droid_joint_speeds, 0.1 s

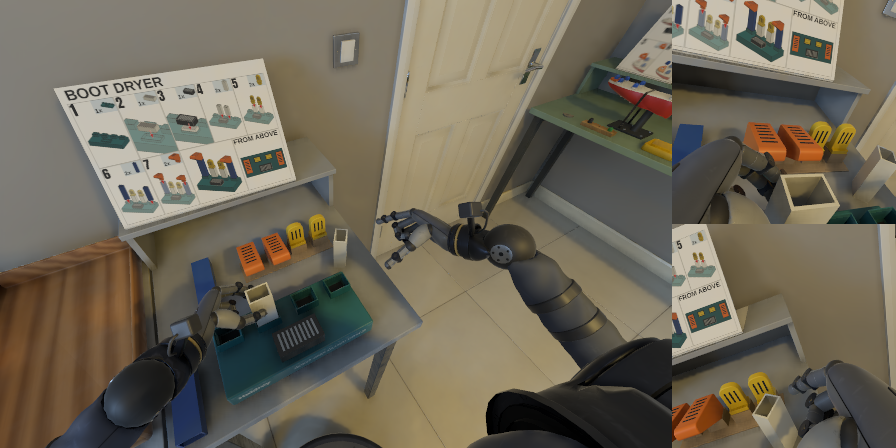R joints -18 42 16 129 65 -50 50, 449 -248 190, 23 79 -57, 96 -28 0, 71, tips 15 -12 123, 15 105 123, 6 43 74, -10 40 66, -21 39 59. L joints 8 40 -43 133 9 -49 95, 425 35 135, 16 -78 -60, -98 -19 -2, 27, tips 14 -26 124, 21 -68 125, 3 -68 126, -10 -40 66, -22 -39 60. Torso joints 728. Base. Camera 126 -26 640, 65 -23 -73, -33 -94 0

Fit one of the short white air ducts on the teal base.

[0.00, 0.00, 0.00, 0.00, 0.00, 0.00, 0.00, 0.26, 0.000, 0.000, 0.000, 0.000, 0.000, 0.000, 0.000, 0.000, 0.000, 0.000, 0.000, 0.000, 0.000, 0.000, 0.000, -0.03, -0.01, -0.01, -0.08, -0.03, 0.09, -0.01, 0.87, 0.000, 0.000, 0.000, 0.000, 0.000, 0.000, 0.000, 0.000, 0.000, 0.000, 0.000, 0.000, 0.000, 0.000, 0.000, 0.000, 0.000, 0.000, 0.00]
